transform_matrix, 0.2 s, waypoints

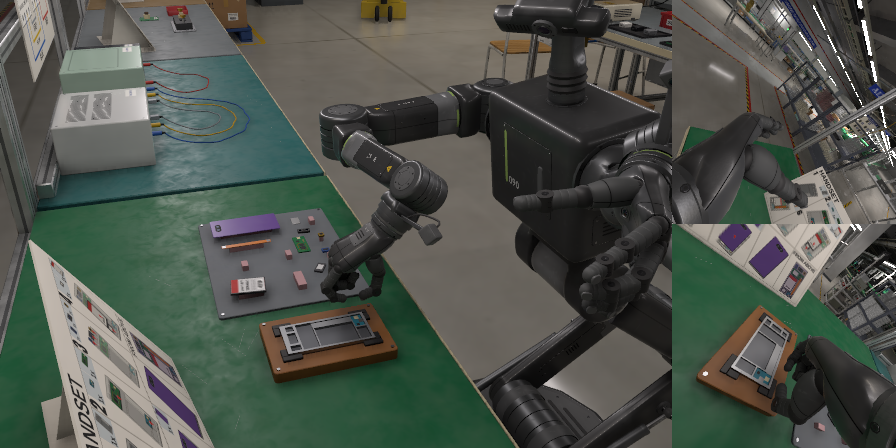R 472 86 43, 4 -2 -100, 100 -3 4, 10, tips 18 29 107, 17 65 108, 6 43 74, -10 41 66, -22 40 59. L 417 495 381, 99 -6 -15, -4 -99 11, 96, tips 15 12 123, 21 -106 124, 4 -106 125, -13 -107 122, -28 -104 102. Base. Camera 752 903 665, -26 -84 -48, -96 30 0
right matrix: 0.031 0.999 0.040 0.472 0.999 -0.030 -0.022 0.086 -0.020 0.040 -0.999 0.043; gripper: 0.010; thumb: 0.018 0.029 0.107; index: 0.017 0.065 0.108; middle: 0.006 0.043 0.074; ring: -0.010 0.041 0.066; little: -0.022 0.040 0.059
left matrix: 0.152 -0.040 0.987 0.417 0.104 -0.993 -0.057 0.495 0.983 0.111 -0.147 0.381; gripper: 0.096; thumb: 0.015 0.012 0.123; index: 0.021 -0.106 0.124; middle: 0.004 -0.106 0.125; ring: -0.013 -0.107 0.122; little: -0.028 -0.104 0.102
base: 0.000 0.000 0.000

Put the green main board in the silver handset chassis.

right matrix: 0.022 0.999 0.027 0.472 1.000 -0.021 -0.019 0.083 -0.018 0.027 -0.999 0.043; thumb: 0.018 0.029 0.108; index: 0.017 0.064 0.108; ring: -0.010 0.041 0.065; little: -0.021 0.039 0.060
left matrix: 0.153 -0.040 0.987 0.417 0.104 -0.993 -0.056 0.495 0.983 0.111 -0.147 0.381
